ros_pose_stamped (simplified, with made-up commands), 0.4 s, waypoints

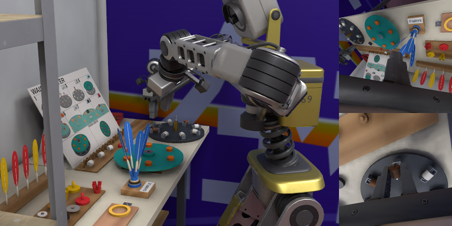R 293 -578 67, 2 0 -100, -54 -84 -1, 18. L 310 99 291, 6 -57 -82, 77 55 -33, 0. Base. Camera 416 1164 582, -10 -95 -28, -99 11 1
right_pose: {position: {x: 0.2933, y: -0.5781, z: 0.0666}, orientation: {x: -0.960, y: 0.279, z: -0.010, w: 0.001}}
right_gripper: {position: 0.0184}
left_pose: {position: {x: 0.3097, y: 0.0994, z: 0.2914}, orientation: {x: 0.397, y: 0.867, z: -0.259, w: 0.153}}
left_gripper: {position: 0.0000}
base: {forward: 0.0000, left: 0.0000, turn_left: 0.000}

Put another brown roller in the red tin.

right_pose: {position: {x: 0.4340, y: -0.6453, z: 0.0646}, orientation: {x: -0.989, y: 0.114, z: -0.096, w: -0.003}}
right_gripper: {position: 0.0004}
left_pose: {position: {x: 0.3101, y: 0.0993, z: 0.2913}, orientation: {x: 0.397, y: 0.867, z: -0.259, w: 0.152}}
